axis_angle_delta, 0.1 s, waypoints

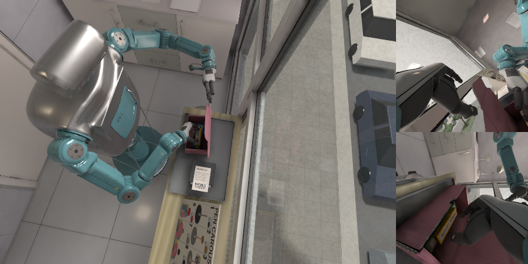R 473 5 81, 64 6 -77, -9 100 0, 30, tips 15 16 124, 15 77 125, 6 43 74. L 503 133 244, 26 -76 -60, -12 58 -80, 48, tips 15 -3 125, 15 -89 126, 6 -43 74. Base. Camera 513 -334 1082, -4 33 -94, 98 18 3

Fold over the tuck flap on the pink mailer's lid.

right position: 0.0 0.0 -0.4; rotation: 0.75 0.01 0.66 0.9; thumb: 0.0 0.1 0.0; index: 0.0 0.0 0.0; middle: 0.0 0.0 0.0
left position: -0.1 -1.9 -1.5; rotation: -0.56 0.77 0.30 6.2; gripper: 4.8; thumb: 0.0 0.0 0.0; index: 0.0 0.0 0.0; middle: 0.0 0.0 0.0
base: 0.0 0.1 0.0
